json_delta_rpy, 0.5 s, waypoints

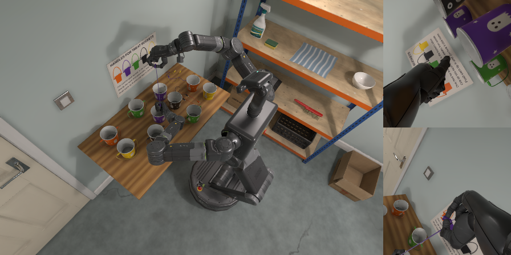R 533 139 1347, 25 18 -95, 78 55 31, 0, tips 18 36 106, 19 54 108, 6 45 62, -10 43 56, -22 42 51. L 565 173 993, 86 50 -12, -50 87 0, 0, tips 59 -98 79, 21 -42 63, 5 -40 64, -10 -38 59, -24 -37 54. Base. Camera -79 730 2143, 26 -45 -85, -80 -60 7

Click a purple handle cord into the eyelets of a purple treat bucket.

{"right": {"position": {"x": -0.3, "y": 0.4, "z": 3.9}, "thumb": {"thumb_x": 0.1, "thumb_y": 13.0, "thumb_z": -7.7}, "index": {"index_x": 3.3, "index_y": -14.9, "index_z": -10.9}, "middle": {"middle_x": 0.0, "middle_y": 0.0, "middle_z": -0.1}, "ring": {"ring_x": -0.1, "ring_y": 0.2, "ring_z": -0.2}, "little": {"little_x": 0.3, "little_y": 0.0, "little_z": 0.0}}, "left": {"position": {"x": 0.1, "y": -0.1, "z": 0.0}, "thumb": {"thumb_x": 0.0, "thumb_y": -0.1, "thumb_z": -0.1}, "index": {"index_x": 0.1, "index_y": -0.3, "index_z": 0.5}, "middle": {"middle_x": 0.0, "middle_y": -0.2, "middle_z": 0.4}, "ring": {"ring_x": 0.1, "ring_y": -0.1, "ring_z": 0.3}, "little": {"little_x": -0.2, "little_y": -0.1, "little_z": 0.2}}, "base": {"forward": 0.1, "left": -0.1, "turn_left": 0.0}}
